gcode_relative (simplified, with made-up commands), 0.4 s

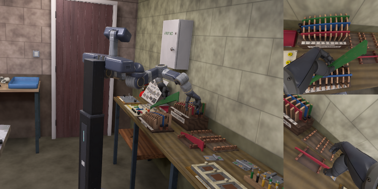R 405 -448 258, -1 0 -100, 97 -25 -1, 63, tips 15 8 124, 24 86 125, 6 86 125, -10 41 66, -21 39 59. L 536 -50 227, -44 -54 -72, -88 10 46, 4, tips 15 -37 124, 24 -55 126, 6 -55 125, -10 -43 56, -22 -42 51. Base. Camera -933 -1561 710, 61 76 -22, 79 -61 7

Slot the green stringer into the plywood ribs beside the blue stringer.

T1 G91 G1 X0.0 Y0.0 Z0.0 A0.0 B0.0 C0.0 S62.9
T2 G91 G1 X-3.9 Y4.7 Z-16.1 A5.6 B-8.7 C-5.9 S0.0
